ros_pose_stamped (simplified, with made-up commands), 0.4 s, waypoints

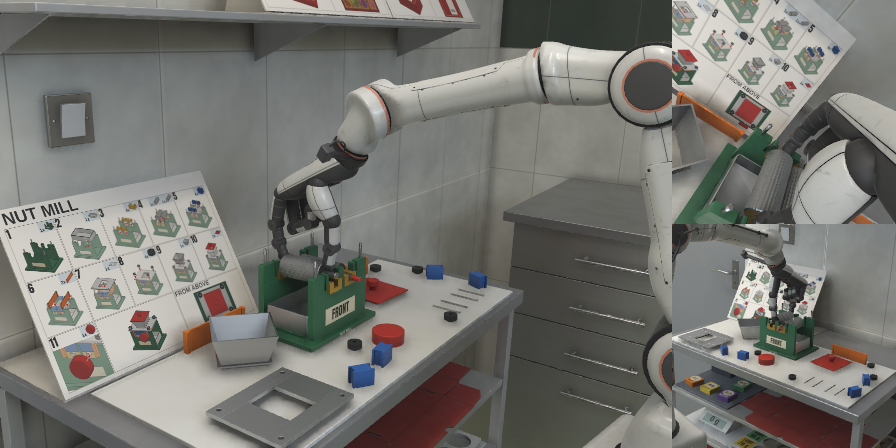R 673 145 151, -3 0 -100, 99 16 -3, 54, tips 21 16 177, 22 118 178, 9 64 89, -15 61 79, -31 59 72. Base. Camera -190 907 530, 69 -67 -27, -69 -72 2
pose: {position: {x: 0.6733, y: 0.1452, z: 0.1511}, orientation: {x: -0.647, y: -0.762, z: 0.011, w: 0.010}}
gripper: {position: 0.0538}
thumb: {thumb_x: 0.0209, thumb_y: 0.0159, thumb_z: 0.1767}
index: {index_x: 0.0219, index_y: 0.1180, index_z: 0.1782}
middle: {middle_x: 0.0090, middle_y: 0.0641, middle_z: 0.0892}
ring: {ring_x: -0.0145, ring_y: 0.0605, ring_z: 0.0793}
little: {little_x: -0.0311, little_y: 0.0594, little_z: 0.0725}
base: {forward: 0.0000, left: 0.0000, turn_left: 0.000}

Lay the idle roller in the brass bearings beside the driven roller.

pose: {position: {x: 0.6718, y: 0.1449, z: 0.1416}, orientation: {x: -0.647, y: -0.762, z: 0.001, w: 0.001}}
gripper: {position: 0.0387}
thumb: {thumb_x: 0.0243, thumb_y: 0.0578, thumb_z: 0.1687}
index: {index_x: 0.0249, index_y: 0.0761, index_z: 0.1703}
middle: {middle_x: 0.0090, middle_y: 0.0641, middle_z: 0.0891}
ring: {ring_x: -0.0141, ring_y: 0.0603, ring_z: 0.0792}
little: {little_x: -0.0304, little_y: 0.0593, little_z: 0.0726}
base: {forward: -0.0001, left: -0.0003, turn_left: 0.000}
